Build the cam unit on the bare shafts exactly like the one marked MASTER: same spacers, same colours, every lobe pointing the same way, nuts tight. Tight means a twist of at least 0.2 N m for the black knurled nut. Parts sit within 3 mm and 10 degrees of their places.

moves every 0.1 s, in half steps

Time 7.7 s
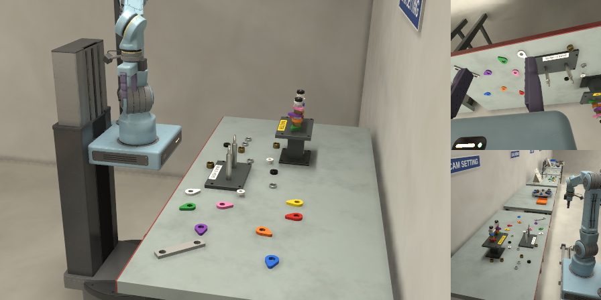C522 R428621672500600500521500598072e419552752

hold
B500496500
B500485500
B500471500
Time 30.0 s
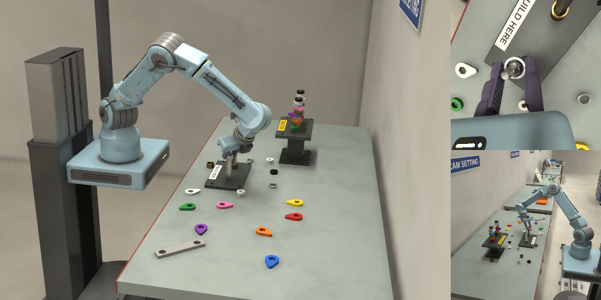C522 R508674669468582548583500555026e457587663

R503540500
R500554500
R500564500
R500558500
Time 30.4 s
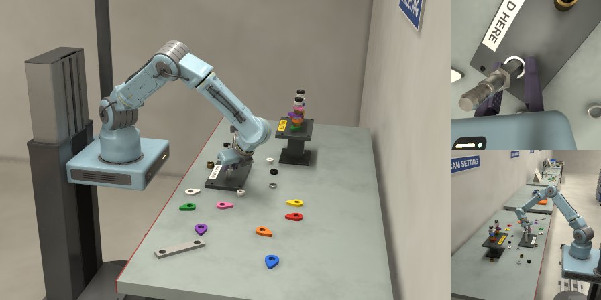C522 R508686669468582548583500556026e461592660

R500546500
R500532500
R500518500
R500510500
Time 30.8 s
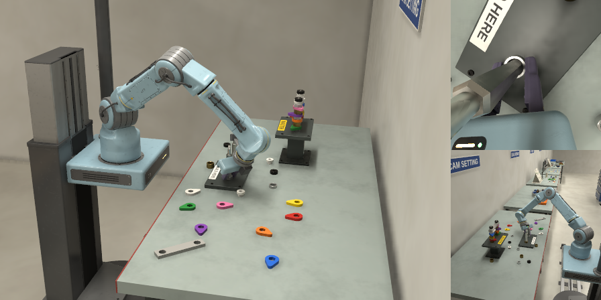C522 R508692669468582547583500555026e463596658

R500506500
hold
hold
R500500500500500500510
hold
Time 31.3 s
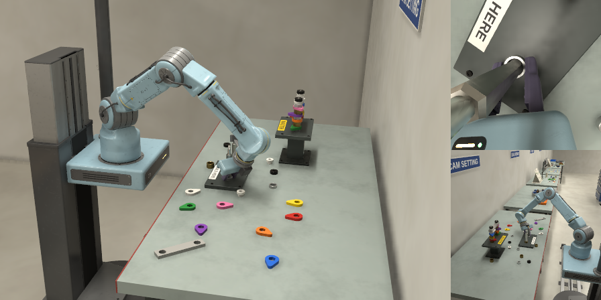C522 R508693669468582548583500555026e464597658

hold
hold
R501496498
R507480498
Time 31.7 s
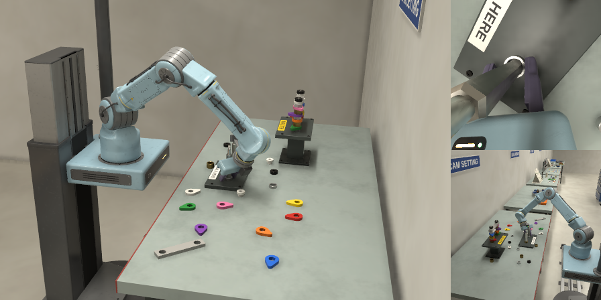C522 R508692669468582548583500555036e464597658

R514460491
R526446472
R538442448500506500514e498506493
R549450430500530500500
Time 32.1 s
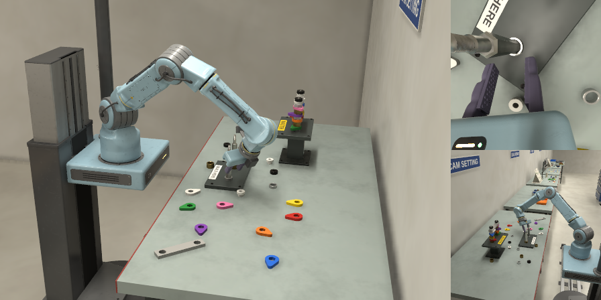C522 R513682662469582548584500554038e463596659

R559460419500556500500
R563472417501568498500
R562482419501568498500
R562488419500570500500
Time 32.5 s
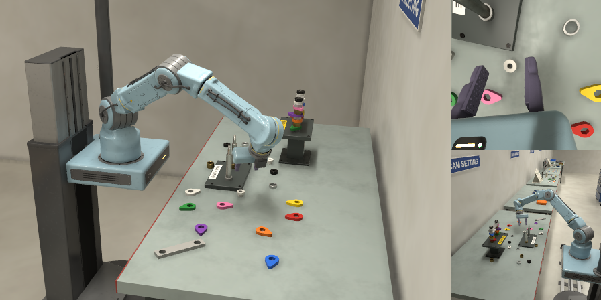C522 R526675645493582557599500512050e464602654

R561492421500570500500
R559496424501570498500
R557500423500572497500
R556504424498570499500
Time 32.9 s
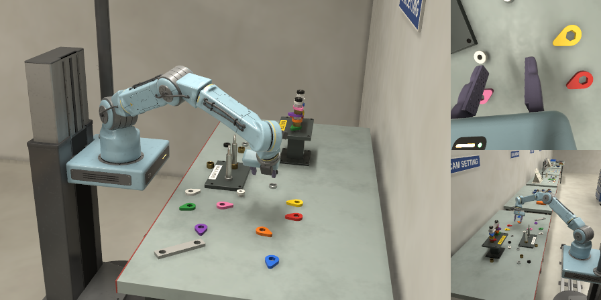C522 R539674628522582552592500460050e465610650

R557506423500570500500
R557516423501570498500e509540487
R557522423500570497500
R551530431498566499500
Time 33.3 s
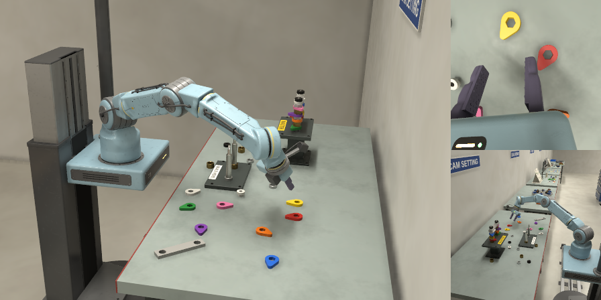C522 R551676612545582535561500420050e468618648

R544538440498558499500
R528540461498542499500
R514534478500528500500
R503520492500514500500
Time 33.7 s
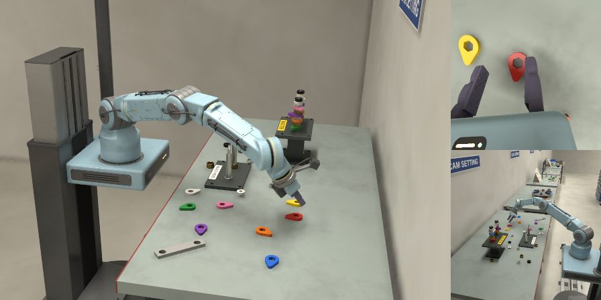C522 R557684603554582518532500405050e472624649

R501508498
hold
hold
hold
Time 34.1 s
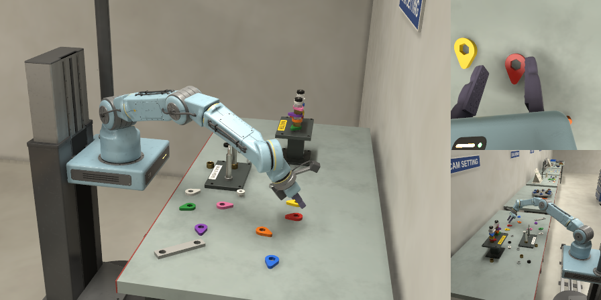C522 R557685603554582517530499405050e472624649

hold
R499520502500502500500
R497538500
R498544499
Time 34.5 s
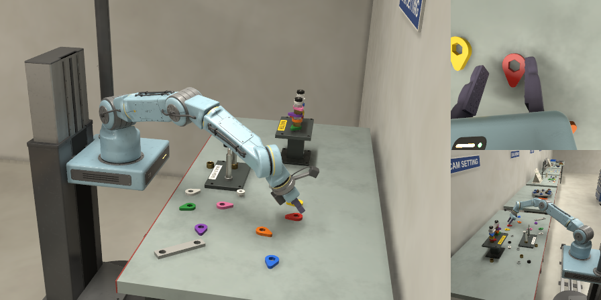C522 R557690603554582516529500404050e472625648

R500538500
R499530502
R498520503
R498510503
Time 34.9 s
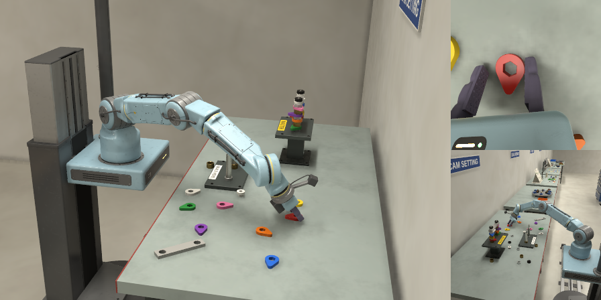C522 R557696603554582516529500404050e472627647

R500504503500500500477
R499502502
R499502502
hold
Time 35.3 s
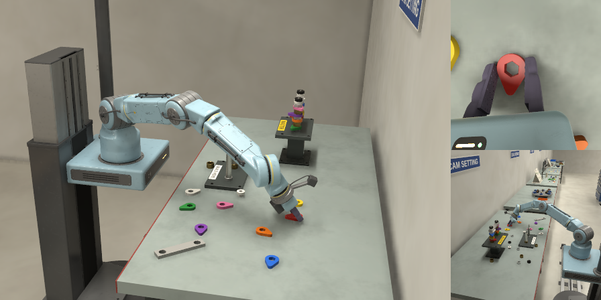C522 R557696604554582516529499404035e472627647

hold
hold
hold
R500472500
R499444504
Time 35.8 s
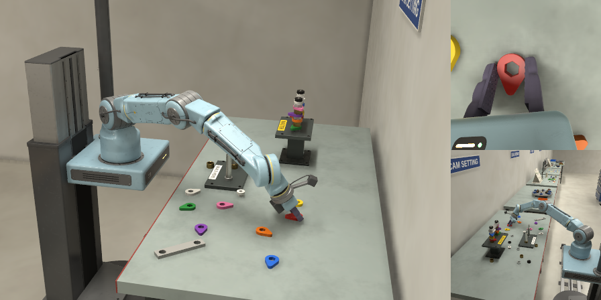C522 R557695604554582516529500404035e471626648

R488428523500502500500
R475432544500504500500
R464436563500506500500
R459444572502506501500e452392534
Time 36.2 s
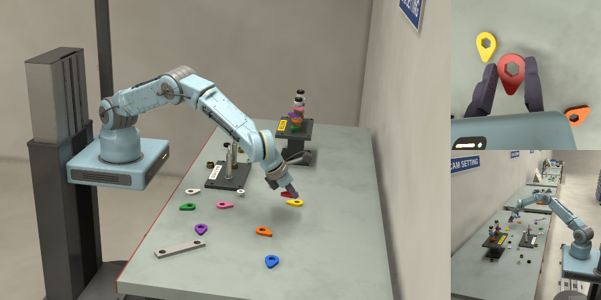C522 R552680612555582514526499404035e466606653

R456450580502506501500
R453454584500506500500
R452458589500506500500
R452462589502506501500
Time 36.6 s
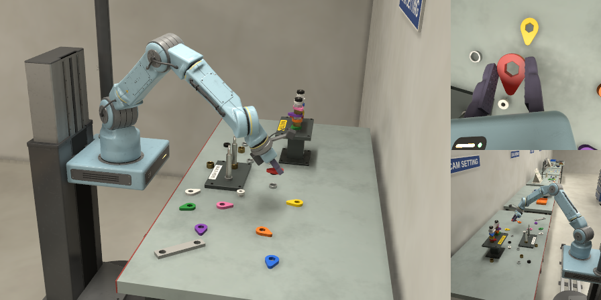C522 R542669630556582511522499402035e455585663

R452464589502506501500
R451464590502506501500
R452468589502506501500
R451472590500506500500
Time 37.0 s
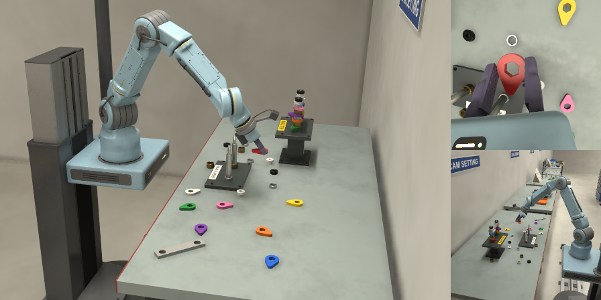C522 R532661650556582509517500401035e445570676

R450474592500506500500
R450478592502506501500
R451482593502506501500
R450488592500506500500
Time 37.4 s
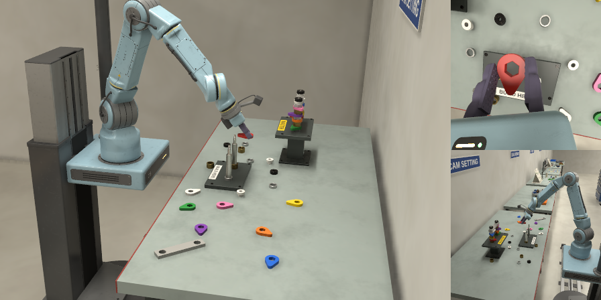C522 R521656670557582507512500401035e435560691

R454498583500506500500e458478544
R461510570e467488525
R474518545
R489520522500502500500
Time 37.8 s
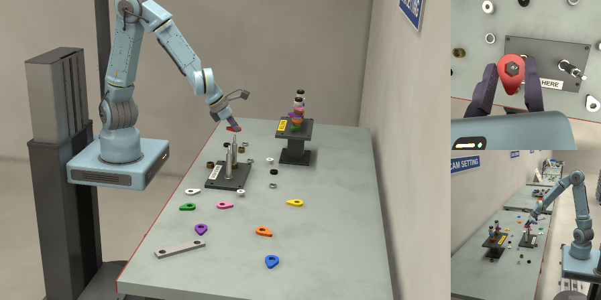C522 R512657685557582505509499400035e428557698

R498514506
hold
R499500502
hold
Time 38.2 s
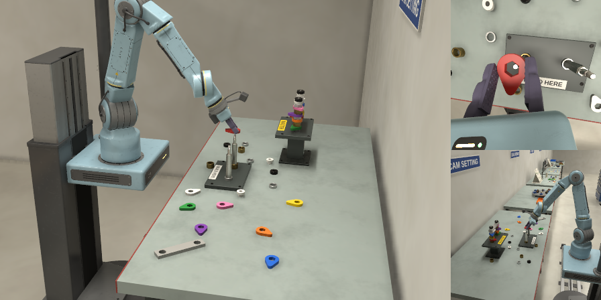C522 R512659686557582504508500400035e428557696

hold
R500516500
R501534498502500501500
R500544497
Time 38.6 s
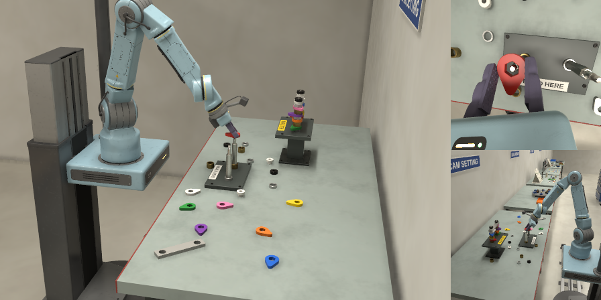C522 R512664686557582505508500400035e429559690

R500540500
R500526500
R500514500
R499508502
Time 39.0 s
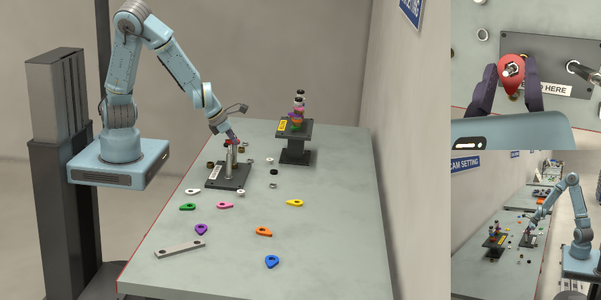C522 R512669686557582505508500400035e430565677

R499508502
R500510500
R500510500
R500510500
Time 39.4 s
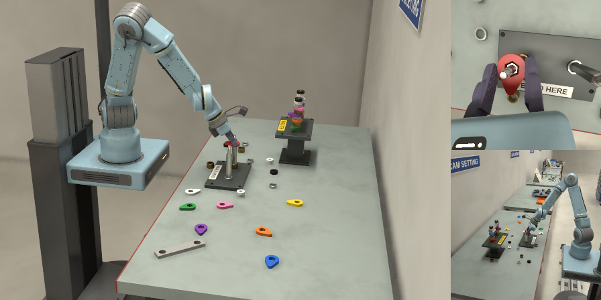C522 R512671686557582505508500400035e430567673

R500510500
R500512500
R500516500
R500526500e506536448
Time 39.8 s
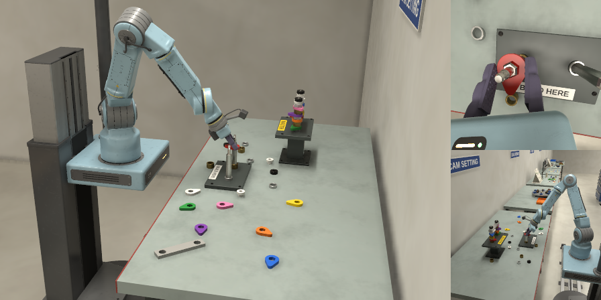C522 R512674686557582505508500400035e431570669

R500536500e510548436
R500548500501500498500e520558433
R500556500e524564433
R501544498e520552453
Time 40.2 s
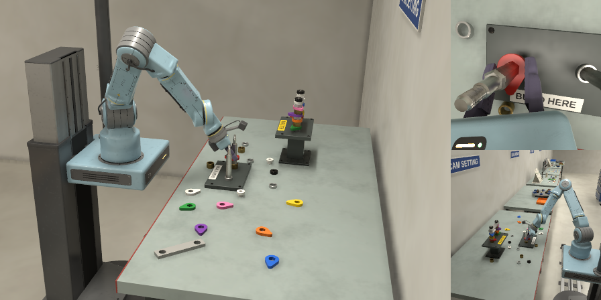C522 R512685686557582505508501400035e435582654

R500526500e512532474
R500512500e506516489
R500508500
R500504500
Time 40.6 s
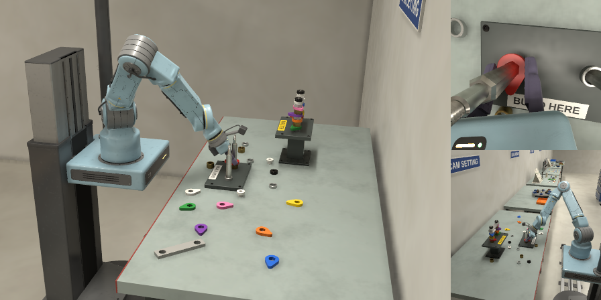C522 R512688686557582505508501400035e437587650

R500502500
hold
hold
R500500500500500500510
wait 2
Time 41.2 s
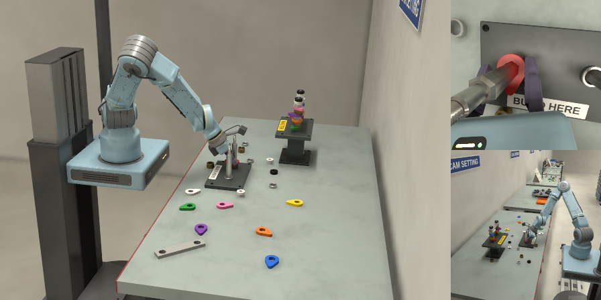C522 R512688686558582505508501400045e437587650

hold
R497490498
R492474494
R478458493
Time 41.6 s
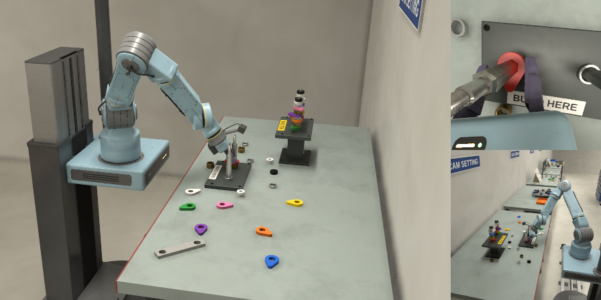C522 R511685686558582505508501400045e435584652

R455446494
R440446483500498500500
R438454462499494502500
R445468440500490500505
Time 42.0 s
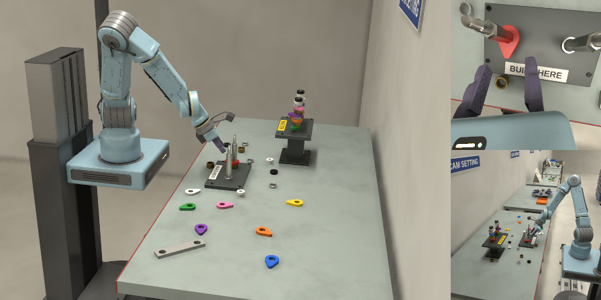C522 R500674681557582506510500400045e419570664

R450480419500488500500
R460490403500486500500
R466496401500484500500
R469502400500486500500
